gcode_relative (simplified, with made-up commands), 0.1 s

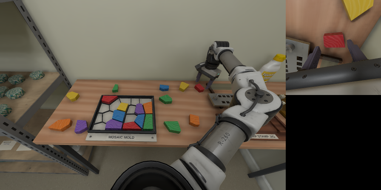R 862 -251 51, 1 -1 -100, 77 64 0, 68. Base. Camera 250 15 503, 69 13 -71, 19 -98 0

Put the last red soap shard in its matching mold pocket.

G91 G1 X-0.4 Y0.7 Z-6.2
